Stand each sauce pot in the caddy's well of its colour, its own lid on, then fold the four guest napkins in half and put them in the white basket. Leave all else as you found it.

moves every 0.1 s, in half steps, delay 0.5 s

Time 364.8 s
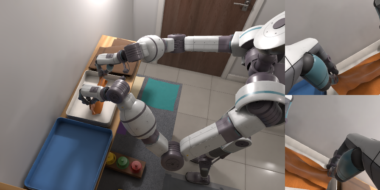C554 R454760476471596503407471522000t520544654i531558653m505557652e564766546 L442760429472595510593530479000t522461652i530444653m506445651e550794371

R502502500 L506500499500498498500
R506504499500496500500 L512502497500496498500
R510506499500494498500 L516504498500494498500
R512506499498494498500 L523506496498494498500
R512506497498494498500 L525506495498494498500
R512508497500492498500 L525506495498492498500
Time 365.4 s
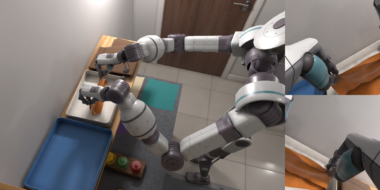C554 R454760476470595503407470521000t520544654i531558653m505557652e564766546 L442760429472595510593530479000t522461652i530444653m506445651e550794371

R513508495500492496500e507498513 L525506495500492498500
R512508497 L523506494500494498500
R510504499498496498500 L519506496500496498500
R508506497498496498500 L512506497500496498500
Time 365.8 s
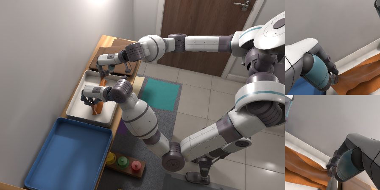C554 R455762475471596502406471518000t520544654i531558653m505557652e565767548 L446761428473596509594528482000t522461652i530444653m506445651e552795371

L508502499498498498500
R500500500500498500500
R500500500
hold
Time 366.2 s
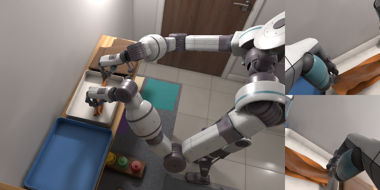C554 R458763475473596501405473514000t520544654i531558653m505557652e567768550 L451762427473596507595527487000t522461652i530444653m506445651e554798370

hold
hold
hold
hold
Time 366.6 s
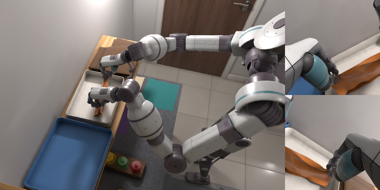C554 R459764474473596500404474512000t520544654i531558653m505557652e567768550 L453763426474596506596526488000t522461652i530444653m506445651e554798370

hold
hold
hold
hold
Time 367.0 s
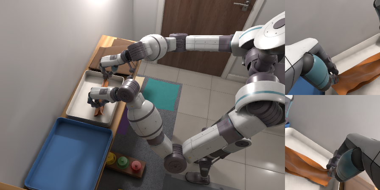C554 R459764474473596499404474511000t520544654i531558653m505557652e567768551 L453763426475597506596526488000t522461652i530444653m506445651e554798370

hold
hold
hold
hold
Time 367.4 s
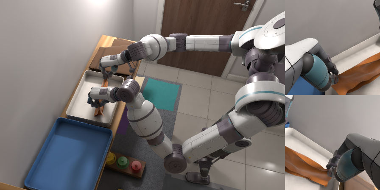C554 R459764474473596499404474511000t520544654i531558653m505557652e567768551 L453763426475597506596526488000t522461652i530444653m506445651e554798370

hold
R498504500 L498504500
R496508502 L496508502
R492514503500500498500 L490514503500500498500
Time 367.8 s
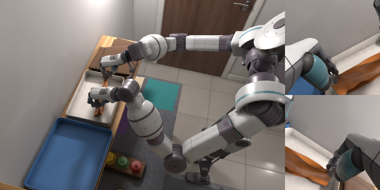C554 R459764474473596499404474511000t520544654i531558653m505557652e567768551 L453763426475597506596526488000t522461652i530444653m506445651e554798370

R485516504500500496500 L485518504500500496500
R477518506 L477520506500500496500
R471520505500500498500 L471520505
R469520507498500498500 L469520507500500498500
R471518507498500498500 L471520507
R471520507500500498500 L473520507500500498500
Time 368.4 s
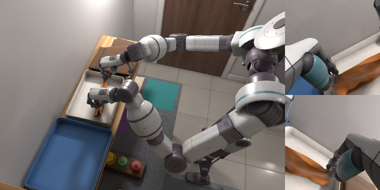C554 R458766475474597500404475511000t520544654i531558653m505557652e568769550 L452765427476597506596525488000t522461652i530444653m506445651e555798370

R473522507 L473522507498500498500
R473524505500500498500 L473524507
R475524505 L475526505500500498500
R477526506498500498500 L477526506
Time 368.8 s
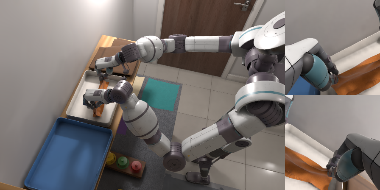C554 R452770476477597499403477511000t520544654i531558653m505557652e566769548 L446770428478597507597523488000t522461652i530444653m506445651e553798372

R479526506498502498500e496498496 L479526506500500498500
R483526506 L483526504
R487522505 L488524503
R494518501 L492518501
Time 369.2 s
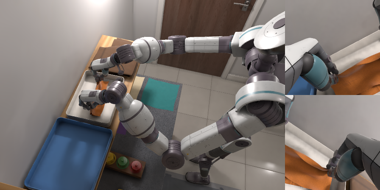C554 R446775477479598499403479511000t520544654i531558653m505557653e565769546 L440775429480598506597521488000t522460652i530444653m506445651e552797374

R498510500 L496510502
R498504500
R500502500
hold
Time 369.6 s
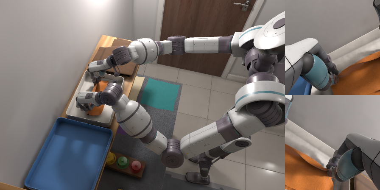C554 R442780478480598499403481512000t520544654i531558653m505557653e565769544 L436780430481598506597519488000t522460652i530444653m506445651e552797376

hold
Rt505533487i497483492m502494497 Lt503475492i498515493m500504498
Rt504524491i498492496m501501499 Lt502481495i499506497m500497500
Rt502505497i499509501m500513501 Lt501494499i499489501m500486502
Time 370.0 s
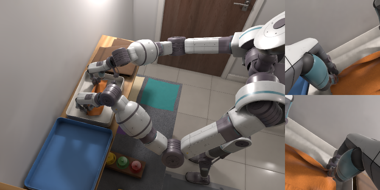C554 R442782478480598499403480512000t520544654i531558653m505557653e565770544 L435782431481598506597520488000t522460652i530444653m506445651e552798376

Rt502492499i500519502m500518501 Lt500504501i500478503m500482502
Rt502488500i499521500m501515500 Lt500507501i500477501m500478502
Rt501487501i499517500m501515501 Li500482500
Rt500494501i499507500m500508501 Li500493500m500493501
Rt500499500i500501500 Lt500501500
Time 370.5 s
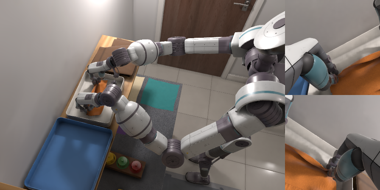C554 R442782478480598499403480512000t520544654i531559654m505558653e565770544 L435782431481598506597520488000t522461652i530444653m506443652e552798376

hold
Li500501500
hold
hold
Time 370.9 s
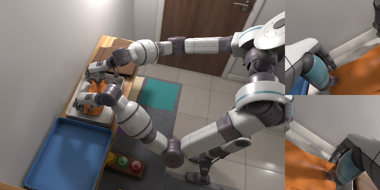C554 R442782478480598499403480512022t521536653i530580654m506577653e565770544 L435782431481598506597520488024t521465653i530420655m506420654e552798376

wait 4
R500494500 L498494500
R500486500 L498488500500502500500
R502474500502502502500 L500474500500502502500
R504466498 L502464498
R510456497500502504500 L506454499502502504500
R517450496500504504500 L510450497502504504500
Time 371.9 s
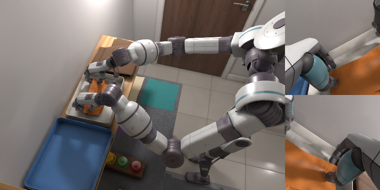C554 R442782478480598499403480512026t521535653i530581655m505581654e565770544 L435782431481598506597520488027t521466653i530419655m506419654e552798376

R525452495502504504500 L519454494500504504500
R531454491502504504500 L525456493499504506500
R537464492502504504500e502494514 L531462493501504506500
R543470491502504504500e504498515 L535470492502506504500
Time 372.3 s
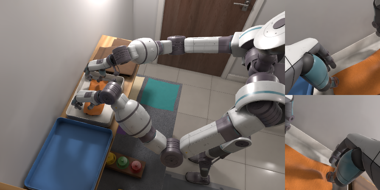C554 R442776478479598500403479513026t521535653i530581655m505581654e564768544 L435776430480598506597521487027t521466653i530419655m506419654e551796376

R543478491502504504500e507502511 L533478492
R537484490500504502500e505504507 L531484491502504502500
R527492493500504502500 L523492494
R517498496 L513500495500502500500
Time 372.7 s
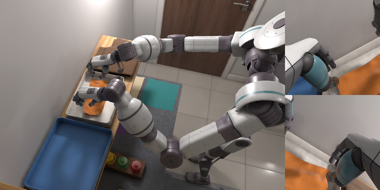C554 R448766477475597501404475516026t521535653i530581655m505581654e564766545 L439766429476597507596525484027t521466653i530419655m506419654e549794375

R506498497 L504496498
hold
hold
hold
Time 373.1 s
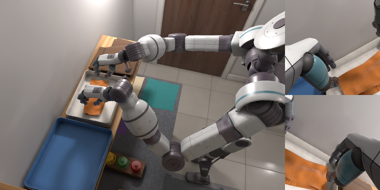C554 R456761475472596502406472519026t521535653i530581655m505582654e565767548 L447762428474596509594528481027t521466653i530419655m506419654e551795371

R498504502500500498500 L500504500500500498500
R494510503501500494500 L498510502498500496500
R487520505499500490500 L496518502497500490500
R481528506498500486500 L494526503496498485500
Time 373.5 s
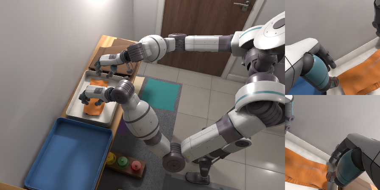C554 R458761475472596502406472519026t521535653i530581655m505582654e565767548 L447761427474596509594528481027t521466653i530419655m506419654e552796370

R475536507496500481500 L492534503496498483500
R473542507496500481500 L490540503496500481500
R475544507496500481500 L488540503496500479500
R475544505496498479500 L485540504496500479500
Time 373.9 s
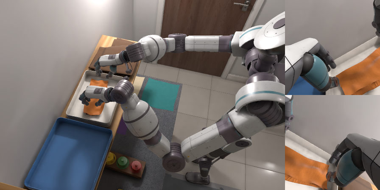C554 R457763475475597502405475519026t521535653i530581655m505582654e565767548 L448763428476597508595525481027t521466653i530419655m506419654e552796371

R477542506498498484500 L483542504496500483500
R479542506499500490500e493496487 L481544504497500488500
R486538502499500494500 L481540504
R490526503 L481530506
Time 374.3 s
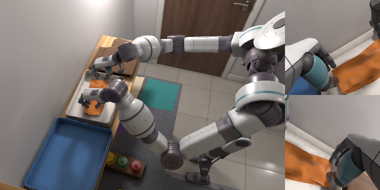C554 R452771477488599500403488520026t521535653i530581655m505582654e563767544 L446771428489599505597512481027t521466653i530419655m506419654e550794373

R494518501 L485522504
R498512502 L492514503
hold
R500500500
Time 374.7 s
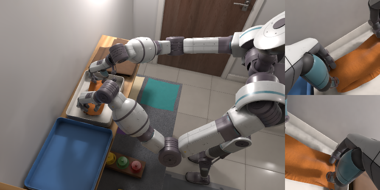C554 R448781478499600498402499519026t521535653i530581655m505582654e561766540 L443780429501600503598500481027t521466653i530419655m506419654e547792376

hold
L500502498498500500500
hold
L500500500
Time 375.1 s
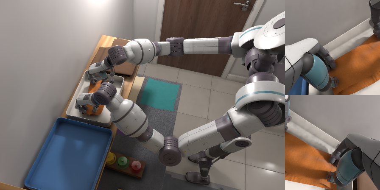C554 R447784478500600498402500519026t521535653i530581655m505582654e562767539 L440784430501600503598500481027t521466653i530419655m506419654e548792377

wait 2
R500494500500500502500 L500492500502500502500
R502484500502500504500 L500484500
R504470498501502506500 L504470498501500506500
R508458497501500510500 L508458499501500510500
R519450496502500514500 L514450498502500514500
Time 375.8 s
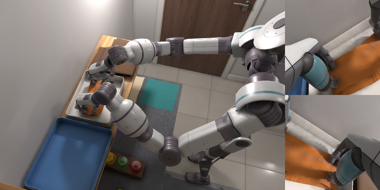C554 R447784478499600498402500519026t521535653i530581655m505582654e562767539 L440784429500600502598500481027t521466653i530419655m506419654e548792377

R529448495504500517500 L521448496504500517500
R537452492504500517500 L529450493504500519500
R543456489504500517500e513502530 L533454492504500517500
R550462487502500514500 L539462490502500514500
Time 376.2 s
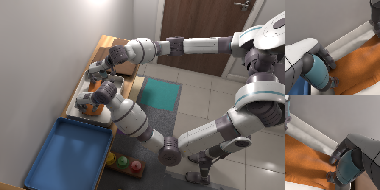C554 R447781478496600498402497519026t521535653i530581655m505582654e562766540 L440781429498600503598503481027t521466653i530419655m506419654e547792376

R554468488503500512500 L545468489502500514500
R552478487503500510500 L545480489503500510500
R545486489501500508500 L541486488501500506500
R531492493 L529492491502500504500
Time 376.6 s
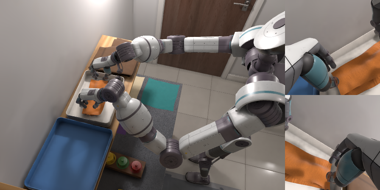C554 R452770477484599500403485519026t521535653i530581655m505581654e563767544 L444770429486599505597515481027t521466653i530419655m506419654e549793374

R519498496500500500500 L517496496
L506500499500500500500
R502500498
L500502500
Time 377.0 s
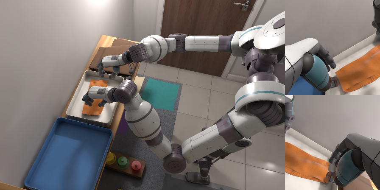C554 R462763474475597502405475519026t521535653i530581655m505581654e566768549 L452763427476597507595525481027t521466653i530419655m506419654e554798369

hold
R500500500
hold
R504500498t500496500i500504500m500504500 L504500498t500503500i500496500m500496500
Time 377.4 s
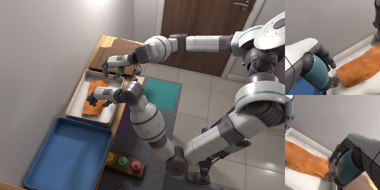C554 R468762473472596503406472519026t521535653i530581655m505582654e568770550 L457761425473596508594528482027t521466653i530419655m506419654e556799367

R514500498t500492500i500507500m500507500 L514500498t500507500i500493500m500493500
R531498493500500502500t500489500i500510500m500510500e507502511 L531498493t500510500i500490500m500490500
R553498490t500489500i500511500m500511500 L553496490502502502500t500511500i500489500m500489500
R574498488502502502500t500490500i500510500m500510500 L572496488t500511500i500490500m500490500
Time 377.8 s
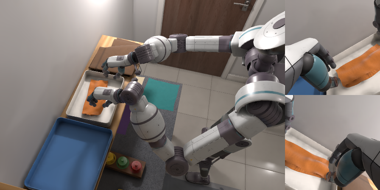C554 R468761473472596503406472519026t521535653i530581655m505582654e568770550 L457761425473596508594528481027t521466653i530419655m506419654e556799367

R588500487500502502500 L586500487502502500500
R594502490500502500500e519520514 L592502490500502500500
R595508496500502498500e520518516 L593508496500502498500
R592518504500502496500e524520519 L588516503498502496500
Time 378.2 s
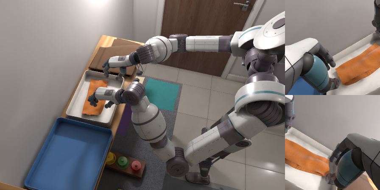C554 R471762472472596502406472519040t521528653i530588655m505588654e568770551 L460761425473596508594528482039t521472653i530412655m506412654e558800366

R589528512499502492500e530526521 L585526513499502494500
R584536521499502492500e535530526 L582536523499502492500
R579542531499502492500e543532533 L577542530499502492500
R571550536499502490500e552532538 L568548538497502492500
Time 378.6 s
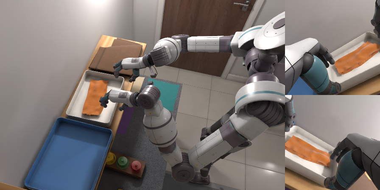C554 R488761470469595503407469520059t521518653i530598655m505598654e572775554 L478761422471595510593530480059t521482653i530403655m506402655e566806361

R562556543499502492500e560530543 L560554543497502492500
R553564546499502492500e569530550 L551562546499502492500
R547572547499502492500 L545572549499502492500
R541568549499502494500 L539568550499502494500
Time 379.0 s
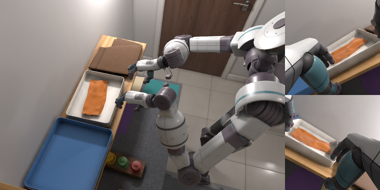C554 R508766472472596502406472521060t521518653i530598655m505598654e579780559 L496766425474596510594528479060t521482653i530402655m506402655e574812359

R539572550499500492500 L537572550497502494500
R535574552499500492500 L535574552499502494500
R533570552e587506554 L532570554499500494500e541524514
R532570554498502496500e589498554 L530570556499500494500
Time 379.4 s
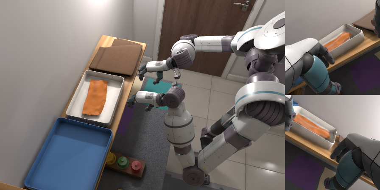C554 R522778481477597502405477523060t521518653i530598655m505598654e592787569 L510778433479597509595522478060t521482653i530402655m506402655e583819361

R532568558499502494500e589492554 L530568558498502496500
R532568562499502494500 L530568560498502496500
R530566562498500496500 L528566561499502494500
R527564563498500496500 L527564563
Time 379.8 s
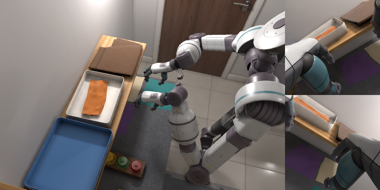C554 R530793491482598501404482523060t521518653i530598655m505598654e610792580 L518793444483598508595518476060t521482653i530402655m506402655e592825365

R527564565498502496500 L527564563500502496500
R527566563498502496500 L527564565500500496500
R527566563498500496500e572460538 L525566563498500496500
R525566563498500496500e565456535 L523568563498502496500
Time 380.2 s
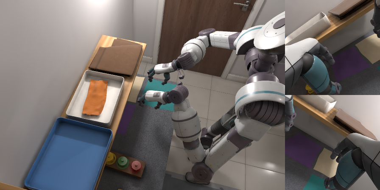C554 R537808503485599500404486525060t521518653i530598655m505598654e629791591 L525808456487599506596514476060t521482653i530402655m506402655e600830369

R525568563498502496500 L524566561498502496500
R526570559498502496500 L524568561500502496500
R526570557499502494500 L526570559500502496500e503502512
R524570557 L524570557498500496500e482496502
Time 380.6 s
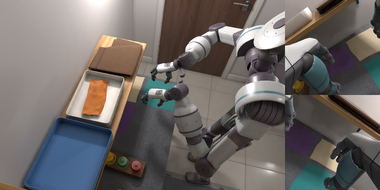C554 R543822517489599500404489525060t521518653i530598655m505598654e647786600 L531822470491599506596510475060t521482653i530402655m506402655e607834377

R522572557498500496500 L520572554498500496500e485496508
R522570553499500494500 L520570553e479494506
R521562547 L519562546500502496500e479496506
R514548534500502498500 L512548534498502496500e493500511
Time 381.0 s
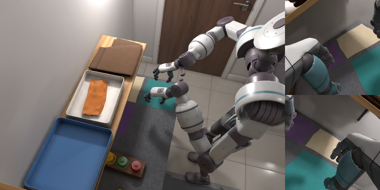C554 R549837530492600499404493526060t521518653i530598655m505598654e661778607 L536837483494600505596507474060t521482653i530402655m506402655e613837384

R510532521500500498500 L510532523e504502515
R505516513 L503514510
L502506502
hold
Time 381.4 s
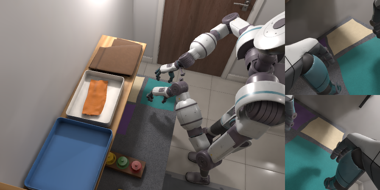C554 R554852542496600498404497526060t521518653i530598655m505598654e668772609 L541852495498600503596503474060t521482653i530402655m506402655e609836386

L500500500
hold
hold
hold
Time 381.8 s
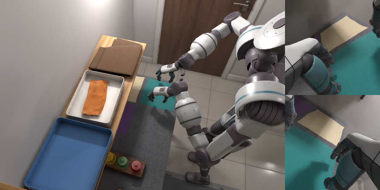C554 R556860548498600498404498526060t521518653i530598655m505598654e671771610 L543859501499600502596501473060t521482653i530402655m506402655e608836388

hold
R502498498
hold
R500500500
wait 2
R500502500 L500502500
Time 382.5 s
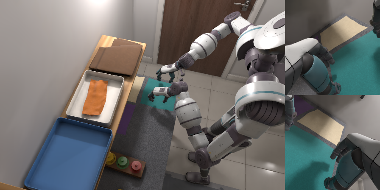C554 R557860548498600498404498526060t521518653i530598655m505598654e671771610 L543860501499600503596501473060t521482653i530402655m506402655e609836388

R500506500 L500506500
R500514500 L500514500
R500520500 L502520500
R498524500 L502526498500498500500
R498526500 L502528498
R498526500 L502528500
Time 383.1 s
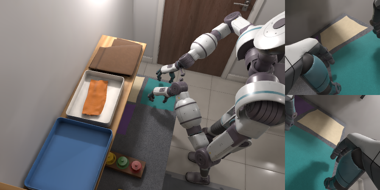C554 R557860547498600498404498526060t521518653i530598655m505598654e671771610 L543860501499600503596501473060t521482653i530402655m506402655e609836388

R500526500502500500500 L502528500
R500524500 L502526500
R500522500 L500522498498500500500
R498516500 L500514498
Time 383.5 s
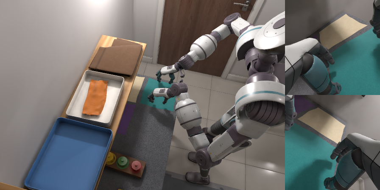C554 R557864547498600498404498526060t521518653i530598655m505598654e671773609 L544864500499600503596501473060t521482653i530402655m506402655e610837388

R500510500 L500508500
hold
hold
Rt501500501 L500502502
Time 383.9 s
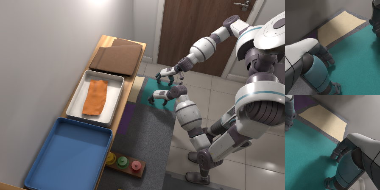C554 R556869547498600499404498526060t521518653i530598655m505598654e671777607 L544870500500600503596501474060t521482653i530402655m506402655e612837387

hold
Rm501500500 Lt501500500
L500502500
Rt502499500 L500504500
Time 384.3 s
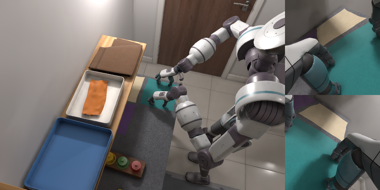C554 R556871547498600499404498526060t521518653i530598655m505598654e671778606 L544872500500600502596501474060t521482653i530402655m506402655e612837387

hold
R500506502
Rm499500500
R500506500
hold
Lt502500501
Rt501501500i500498500m500498500 Lt501498501i500502500m500502500
Rt501505500i500495500m500495500 Lt501495500i500505500m500505500
L500506502i500505500
Ri500495500m500495500 Lt500495500i500506500m500505500
Rt501505500i500495500m500495500 Lt501495500i500506500m500505500
Ri500495500m500495500 Lt501495500i500506500m500505500
